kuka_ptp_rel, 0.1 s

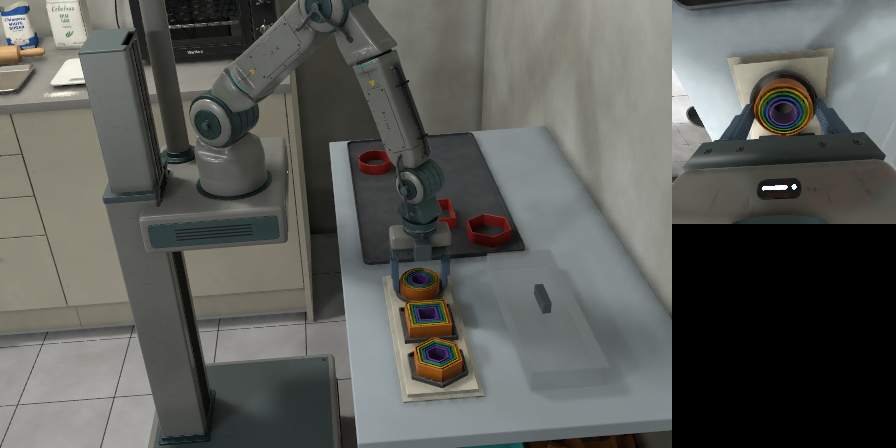R joints 32 42 -6 114 9 25 45, 427 -275 34, -1 0 -100, 100 0 -1, 84. Torso joints 550. Base. Camera 255 -1524 949, 1 85 -52, 100 -5 -6

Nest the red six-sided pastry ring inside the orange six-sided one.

PTP_REL {A1 -0.36, A2 -1.11, A3 -0.29, A4 0.16, A5 -0.10, A6 0.95, A7 0.21}
